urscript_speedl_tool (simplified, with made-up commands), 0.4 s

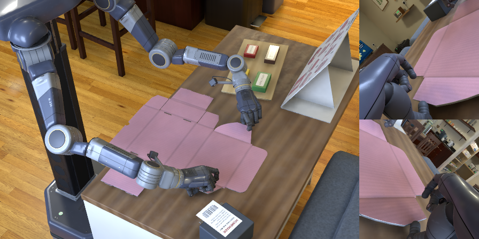R 33 1297 1079, 36 93 9, 87 -37 32, 28, tips 16 17 106, 16 78 108, 6 44 74, -10 40 66, -21 39 60. L 189 1297 1347, 11 93 -36, -16 38 91, 28, tips 17 -18 106, 16 -77 107, 6 -44 75, -10 -40 66, -21 -39 59. Base. Camera 1320, -3 68 74, 100 4 0

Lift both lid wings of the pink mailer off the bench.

right: speedl(in_tool([0.008, 0.025, -0.034, 0.03, -0.06, 0.00]), a=5)
right: rq_move(183)
right: set_thumb([0.001, -0.003, 0.000])
right: set_index([0.000, 0.000, 0.000])
right: set_middle([0.000, 0.000, 0.000])
right: set_ring([0.000, 0.000, 0.000])
right: set_little([0.000, 0.000, 0.000])
left: speedl(in_tool([0.009, -0.029, -0.033, -0.05, -0.05, 0.00]), a=5)
left: rq_move(184)
left: set_thumb([0.000, 0.003, 0.000])
left: set_index([0.000, 0.000, 0.000])
left: set_middle([0.000, 0.000, 0.000])
left: set_ring([0.000, 0.000, 0.000])
left: set_little([0.000, 0.000, 0.000])
set_base([0.000, 0.000, 0.000])
